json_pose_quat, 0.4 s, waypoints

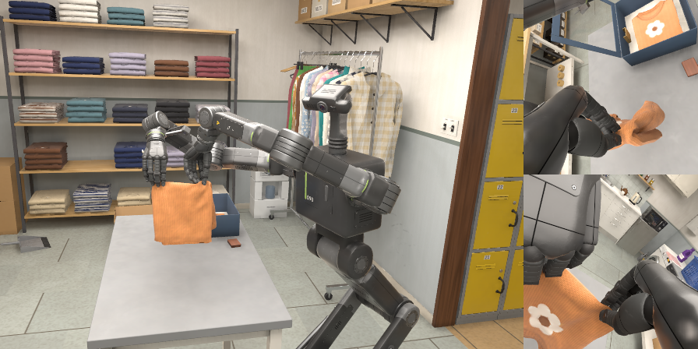R 556 -217 316, 5 22 -97, 33 92 22, 1, tips 14 35 125, 19 52 126, 4 49 127, -13 47 122, -28 49 109. L 431 -176 317, 6 26 -96, -16 96 25, 0, tips 13 -37 125, 19 -52 126, 4 -52 126, -12 -47 122, -27 -49 109. Base. Camera 982 1107 713, -50 -83 -26, -86 51 4
{"right": {"position": [0.556, -0.217, 0.316], "rotation": [0.004, 0.170, 0.979, 0.112], "gripper": 0.001, "thumb": [0.014, 0.035, 0.125], "index": [0.019, 0.052, 0.126], "middle": [0.004, 0.049, 0.127], "ring": [-0.013, 0.047, 0.122], "little": [-0.028, 0.049, 0.109]}, "left": {"position": [0.431, -0.176, 0.317], "rotation": [0.038, -0.075, 0.988, 0.129], "gripper": 0.000, "thumb": [0.013, -0.037, 0.125], "index": [0.019, -0.052, 0.126], "middle": [0.004, -0.052, 0.126], "ring": [-0.012, -0.047, 0.122], "little": [-0.027, -0.049, 0.109]}, "base": [0.000, 0.000, 0.000]}

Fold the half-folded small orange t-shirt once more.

{"right": {"position": [0.545, -0.200, 0.343], "rotation": [0.007, 0.154, 0.981, 0.120], "gripper": 0.000, "thumb": [0.018, 0.067, 0.111], "index": [0.019, 0.033, 0.118], "middle": [0.005, 0.039, 0.121]}, "left": {"position": [0.417, -0.169, 0.344], "rotation": [0.041, -0.080, 0.986, 0.140], "thumb": [0.018, -0.070, 0.110], "index": [0.020, -0.033, 0.118], "middle": [0.005, -0.043, 0.121], "little": [-0.027, -0.050, 0.109]}}
